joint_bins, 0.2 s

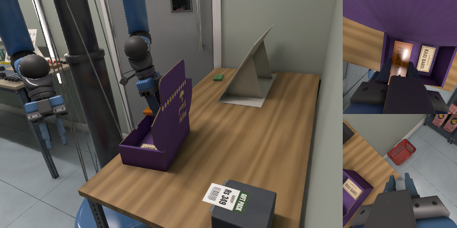R joints -12 -16 120 -6 -68 11, 457 -161 155, 58 2 -81, 3 -100 0, 28. L joints -18 -15 119 -13 -97 61, 361 174 119, 17 18 -97, 71 -70 0, 45. Torso joints 813. Base. Camera 1115 -64 513, -83 31 -47, 39 91 -10

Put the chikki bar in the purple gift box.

128 128 128 128 128 128 76 130 127 109 129 148 131 113 128 128 128 128
